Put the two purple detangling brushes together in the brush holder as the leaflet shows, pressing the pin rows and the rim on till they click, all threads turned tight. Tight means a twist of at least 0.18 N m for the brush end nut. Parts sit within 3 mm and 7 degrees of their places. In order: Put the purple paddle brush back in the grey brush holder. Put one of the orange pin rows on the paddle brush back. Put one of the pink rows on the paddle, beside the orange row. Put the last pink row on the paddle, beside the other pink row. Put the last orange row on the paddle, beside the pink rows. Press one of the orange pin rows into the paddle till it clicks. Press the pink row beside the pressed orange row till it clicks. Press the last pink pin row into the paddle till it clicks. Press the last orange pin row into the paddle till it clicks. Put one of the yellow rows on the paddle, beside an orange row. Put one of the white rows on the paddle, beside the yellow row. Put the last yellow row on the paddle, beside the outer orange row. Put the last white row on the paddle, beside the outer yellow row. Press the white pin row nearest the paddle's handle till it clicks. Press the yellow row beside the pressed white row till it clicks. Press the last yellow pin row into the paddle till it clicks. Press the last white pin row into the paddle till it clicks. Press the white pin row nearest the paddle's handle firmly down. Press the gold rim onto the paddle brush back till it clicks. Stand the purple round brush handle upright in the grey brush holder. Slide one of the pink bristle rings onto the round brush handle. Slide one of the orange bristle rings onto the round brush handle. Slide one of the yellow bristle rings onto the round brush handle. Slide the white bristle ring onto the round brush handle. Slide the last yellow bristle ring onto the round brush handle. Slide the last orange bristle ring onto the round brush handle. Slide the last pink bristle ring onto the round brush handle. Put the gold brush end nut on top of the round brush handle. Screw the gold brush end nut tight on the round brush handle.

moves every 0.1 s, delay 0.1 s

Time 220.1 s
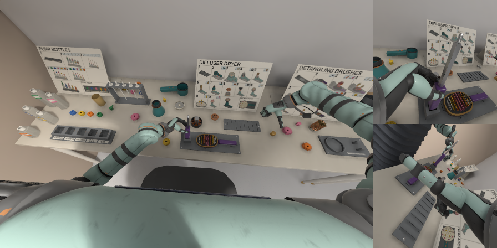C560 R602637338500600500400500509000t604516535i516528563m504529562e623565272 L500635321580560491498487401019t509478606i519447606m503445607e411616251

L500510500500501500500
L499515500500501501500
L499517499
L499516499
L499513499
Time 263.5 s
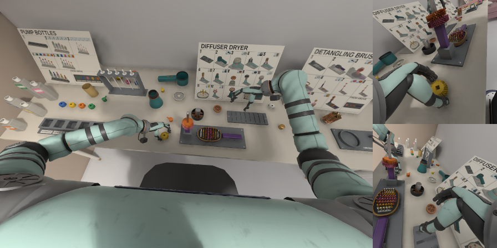C562 R563621339472592472429500571061t513503605i518576605m503576605e602599266 L471653312528593475432500426051t513492605i518430605m504428605e385588268

Lt500496500i500505500
Lt500496500i500505500m500505500
Lt500496500i500506500
Lt500501500i500501500
Lm500505501
hold
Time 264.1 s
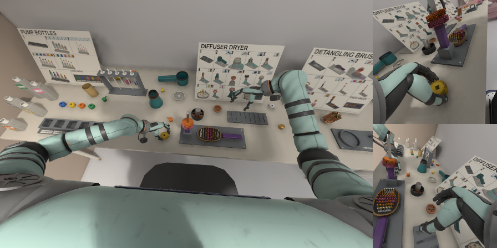C562 R563621339472592472430500571061t513503605i518576605m503576605e602599266 L471653312528593475432500426041t513488605i518436606m504432605e385588268

hold
Lm499505500
Lm499506500
hold
Lm500506500
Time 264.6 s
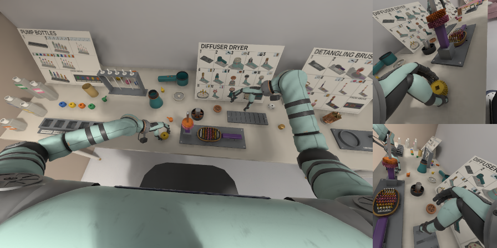C562 R563621339472592472430500571061t513503605i518576605m503576605e602599266 L471653312528593475432501426041t513489605i518436606m504436606e385588268

Lt500499500i500501500m500501500
Lt500491499i500506499m500503499
Lt501483497i500511498m500505498
Lt501478496i499514497m500508498
Li499513497
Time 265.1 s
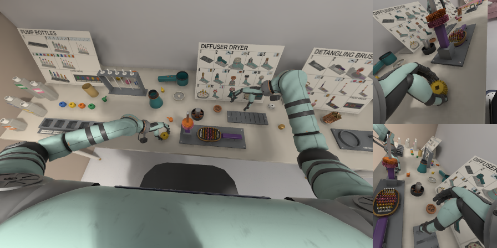C562 R563621339472592472430500571061t513503605i518576605m503576605e602599266 L471653312528593475432500426037t513487604i518438605m504436605e385588268

Lt501479496i499514497m500509499
hold
hold
hold
R505499499 L499494498
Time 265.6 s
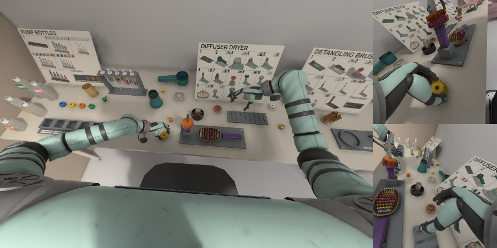C562 R563621339472592472430500571061t513503605i518576605m503576605e602599266 L471653312528593475432500426036t512486605i518439605m504437605e385588268

R512499498 L499485498
R521498497 L500472499500502500500t502482496i500511497m500508498
R529498497 L500461499500504500500t502484497i500510498m500507498
R533498497 L501453500500507500500t502482497i499511498
R531499497e508494498 L501449500499509500500t501480496i499512497m500508498
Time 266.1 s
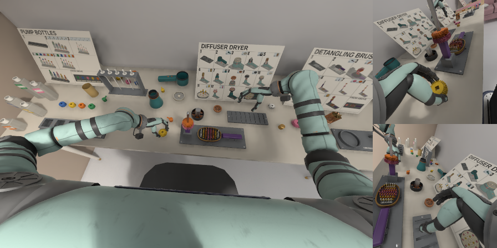C562 R574621338471592472430500571061t513503605i518576605m503576605e606597265 L471639312527593474430500429036t513487605i518439605m504437606e382582270

R523499497e504496499 L501447499499510500500t501478496i499513497
R515498498 L500447499500510500500t501479495
R507498498 L500447500500510499500
L501448499499511499500
R500498499 L503449500499511500500
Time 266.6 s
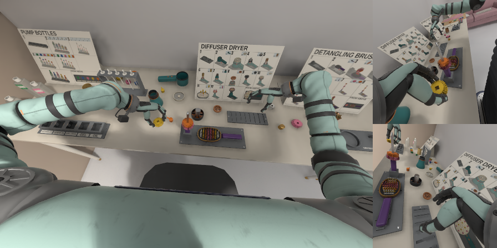C562 R583621337472592472429500571061t513503605i518576605m503576605e609595264 L471608312520593469417500445036t513487604i518439605m504437606e378560279

L508454500499511500500
L520465501499513500500
L532478502500515500500
L542489504500516499500t500485497i500509498m500506498
L548496504500516499500t500484497i500510498
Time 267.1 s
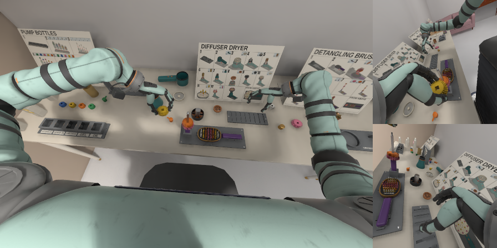C562 R583621337472592472429500571061t513503605i518576605m503576605e609595264 L481593313512593465406499465036t513487604i518439605m504437606e385556290

L545500503500515500500t500482497i500511498m500507498
L537503502500513500500t500479496i499512497
L524504501500508499500i499513497m500508498
L511504500501503499500
L503502499t501482496i499511497m500507498
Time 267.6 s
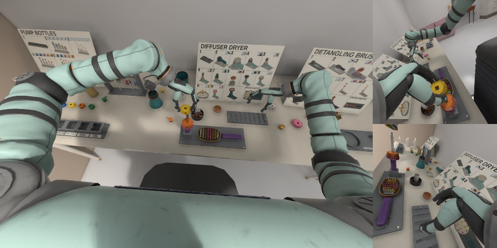C562 R583621337472592472429500571061t513503605i518576605m503576605e608595263 L500595314504592462401499487036t512487604i518439605m503438605e405561306

Lt501485498i500509498m500506499
hold
hold
Lm501506498
hold
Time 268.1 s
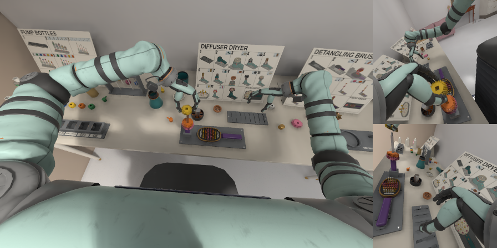C562 R583621337472592472429500571061t513503605i518576605m503576605e608595263 L501595314504593463401500487037t512487605i518439605m503438606e407562306

R499498499
L498498499
hold
R499498499 L499499499
hold
hold
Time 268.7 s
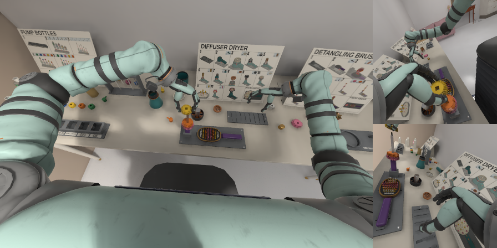C562 R583621337472592472429500571061t513503605i518576605m503576605e608595263 L501595314504593463401500487037t512487605i518439605m504438605e407562306

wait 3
L500500499501501500500
L502503499502501501500
L502506499t502484497i499508498
L501509499501501500500
L500511499501501500500
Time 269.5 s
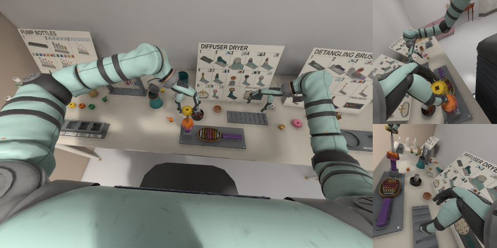C562 R583621337472592472429500571061t513503605i518576605m503576605e608595263 L501598315503593464401499488037t513487605i518439605m504438605e408563306

L500513499
L499518499
L499523499
L499529499
L499530498t501484497i499510498
